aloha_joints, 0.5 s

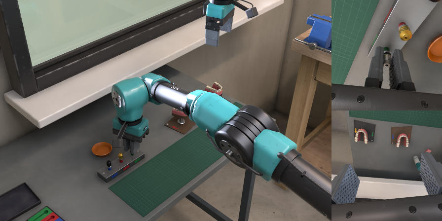R joints -7 32 75 -20 76 13, 677 -306 334, 0 0 -100, 0 100 0, 94. L joints -21 80 33 -20 75 -62, 826 -21 53, 1 1 -100, 100 1 1, 13. Camera 281 785 905, 38 -71 -60, -89 -46 -1
[-0.358, 1.400, 0.578, -0.351, 1.301, -1.084, 0.14, -0.127, 0.554, 1.317, -0.358, 1.332, 0.224, 1.00]

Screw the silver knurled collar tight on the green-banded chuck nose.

[-0.359, 1.405, 0.570, -0.359, 1.298, -2.143, 0.09, -0.127, 0.555, 1.316, -0.357, 1.332, 0.223, 1.00]
